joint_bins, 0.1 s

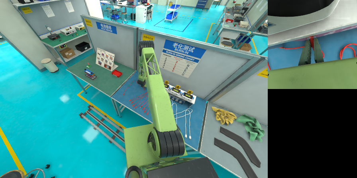R joints 4 74 107 38 -31 1, 859 -136 27, 36 -35 -87, -69 -72 0, 11. Torso joints 974. Base. Head -10 52. Camera 14 182 1088, 61 -11 -79, -17 -99 0

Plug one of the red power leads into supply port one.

128 128 128 128 128 128 51 128 128 128 128 128 128
